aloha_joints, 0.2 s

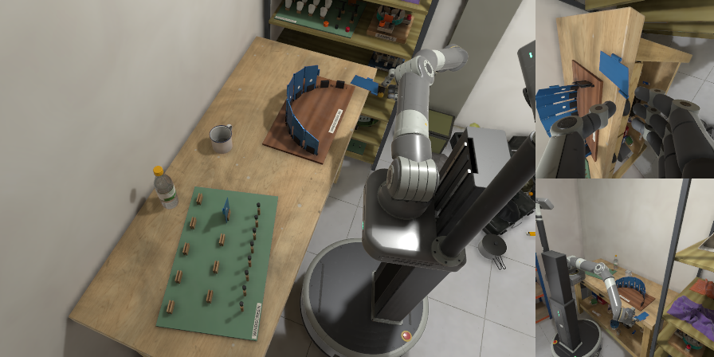R joints 87 81 -48 54 52 116 8, 42 -697 52, 72 -3 -70, -70 3 -72, 28, tips 0 -27 176, 30 25 178, 0 24 178, -30 24 178. Torso joints 859. Base. Camera 361 697 1338, 9 -55 -83, -99 -15 0
[1.523, 1.419, -0.844, 0.936, 0.903, 2.027, 0.132, 0.18, 0.000, -0.027, 0.176, 0.030, 0.025, 0.178, 0.000, 0.024, 0.178, -0.030, 0.024, 0.178, 0.859, 0.000, 0.000, 0.000]

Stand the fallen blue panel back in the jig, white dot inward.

[1.553, 1.426, -0.797, 0.980, 0.962, 2.034, 0.110, 0.18, 0.000, -0.027, 0.176, 0.030, 0.025, 0.178, 0.000, 0.024, 0.178, -0.030, 0.024, 0.178, 0.859, 0.000, 0.000, 0.000]
